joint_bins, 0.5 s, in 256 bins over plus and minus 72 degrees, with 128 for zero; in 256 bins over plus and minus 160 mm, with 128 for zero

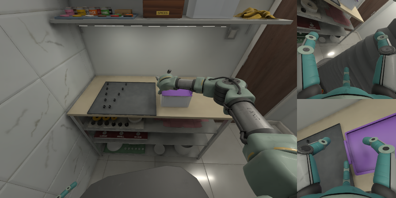R joints 85 29 -102 74 53 -65 -120, 765 -230 169, 77 -15 -62, -59 -52 -61, 90, tips 0 -53 147, 46 27 146, -46 27 147. L joints -58 25 30 137 -90 67 -118, 182 218 112, 52 -79 -32, -9 -43 90, 142, tips 0 82 147, 71 -41 147, -71 -41 147. Torso joints 459. Base. Camera 106 -13 642, 73 -12 -67, -17 -99 0

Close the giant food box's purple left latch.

131 126 128 128 132 125 128 161 128 128 128 128 128 128 128 128 128 128 128 128 128 128 128 128 255 128 128 128 128 128 128 128 128 128 128 128 128 128
